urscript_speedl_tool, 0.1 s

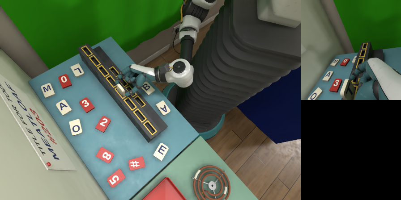R -36 618 301, -66 54 -52, -63 -1 78, 30, tips 14 16 124, 15 78 126, 6 44 67, -10 41 60, -21 40 55. Base. Camera 738, 10 92 38, 99 -11 0

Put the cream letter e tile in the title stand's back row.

speedl(in_tool([0.000, 0.000, 0.000, 0.00, 0.00, 0.00]), a=5)
rq_move(172)
set_thumb([0.000, 0.000, 0.000])
set_index([0.000, -0.011, -0.010])
set_middle([0.000, -0.002, 0.012])
set_ring([0.000, 0.002, 0.009])
set_little([0.000, 0.000, 0.000])
set_base([0.000, 0.000, 0.00])
